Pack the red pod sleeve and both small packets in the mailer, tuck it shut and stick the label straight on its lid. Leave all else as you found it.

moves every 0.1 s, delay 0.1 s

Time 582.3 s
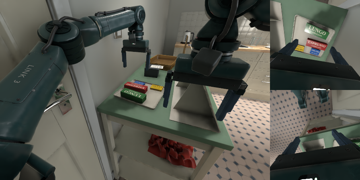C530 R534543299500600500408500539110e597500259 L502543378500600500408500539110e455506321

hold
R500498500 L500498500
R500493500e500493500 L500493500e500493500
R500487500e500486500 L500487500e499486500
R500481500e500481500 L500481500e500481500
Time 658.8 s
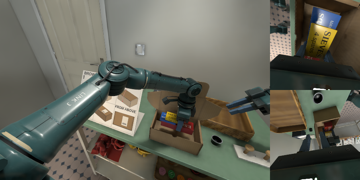C530 R604577339436572528460500408032e619536251 L555607338500600500540500592049e484533321

L499533500500499500500
L500524500
L500514500
L500508500501500500514
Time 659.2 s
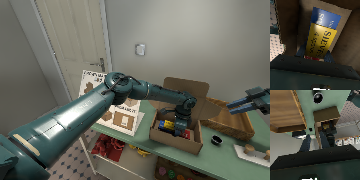C530 R604577339436572528460500408032e619536251 L555621338500600499539501592049e486540320

hold
hold
hold
hold
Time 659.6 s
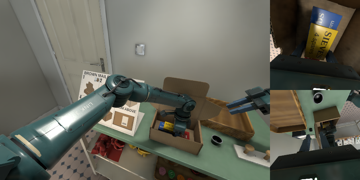C530 R604577339436572528460500408032e619536251 L555622338500600500539500592063e486540320

hold
hold
L500495500
L499487500
L499476499
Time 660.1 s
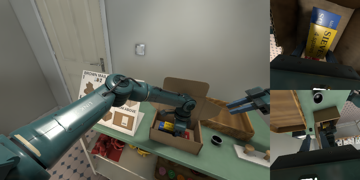C530 R604577339436572528460500408032e619536251 L554619338500600500539500592063e485539321

L499467499500500500517e495477501
L495463501502500500500
L489463504505500499500
L481465509509500497500
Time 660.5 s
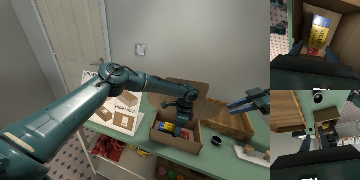C530 R604578339436572528460500408032e619536251 L552604339501600504539496592080e480528322

L473468513512500495500e463464505
L466471516516500494500
L462472518518500494500
L461472519518500494500
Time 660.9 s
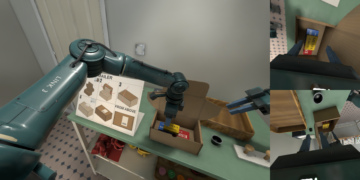C530 R604577339436572528460500408032e619536251 L538591346510596527537471588080e462512323

L462473519518499494500
L466475520516499494500e460479492
L471478522513500495500e466485492
L481485525509500498500
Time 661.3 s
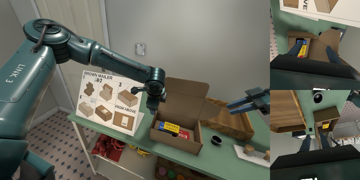C530 R604578339436572528460500408032e619536251 L523580355518585550533447578080e444504321

L490492527
L496496522501500500500
L498498514
L499498507
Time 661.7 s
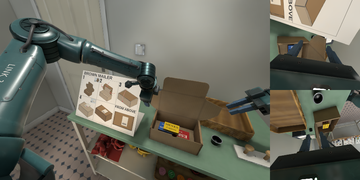C530 R604578339436572528460500408032e619536251 L520577364519583553533444576080e440505321

hold
hold
hold
R498502501 L500503501
R495505502 L501505503
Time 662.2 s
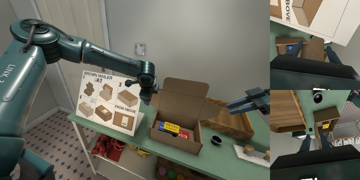C530 R604578339436572528460500408032e619536251 L520577365519583553532444576080e441505321

R490510504 L503509506e504510505
R486513505500499500500 L505513508e504517508
R485515506 L505514510e505516508
R486515505 L504513510
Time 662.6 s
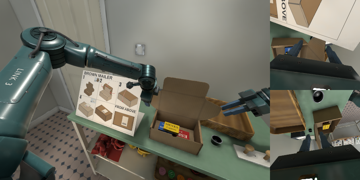C530 R598583341436572527461500408032e618538252 L522583368518583552533445577080e442511324

R489511503 L504510507
R493506502 L502506504
R497503501500499500500 L501502502
R499501501
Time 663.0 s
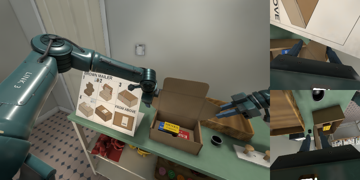C530 R595587342436572527462500408032e618540253 L523586370519583553532444576080e444513325

hold
R500499500500500500468 L500500500
hold
hold
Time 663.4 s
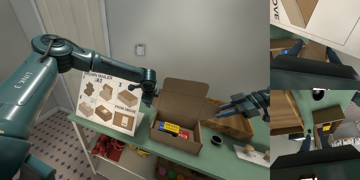C530 R595587342436572526462500407023e617540254 L523586370519583553532444576080e444513325

hold
hold
hold
hold
